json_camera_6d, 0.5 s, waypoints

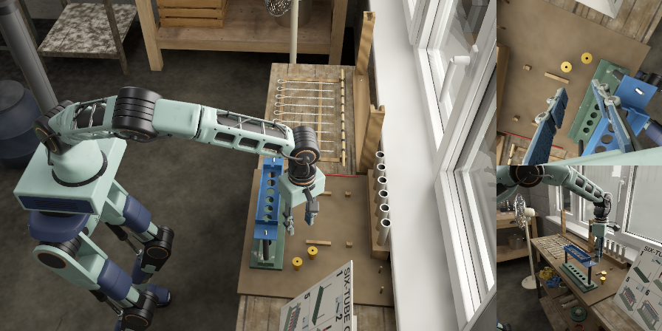R 132 145 1282, 5 67 74, -87 39 -30, 46. Base. Camera 2017, -4 -67 -74
{"arm": {"position": [0.132, 0.145, 1.282], "rotation": [0.491, 0.633, -0.599, -0.870, 0.395, -0.295], "gripper": 0.046}, "base": [0.000, 0.000, 0.000]}

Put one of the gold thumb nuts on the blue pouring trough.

{"arm": {"position": [0.144, 0.157, 1.289], "rotation": [-0.250, 0.731, -0.635, -0.967, -0.155, 0.202], "gripper": 0.046}, "base": [0.000, 0.000, 0.000]}
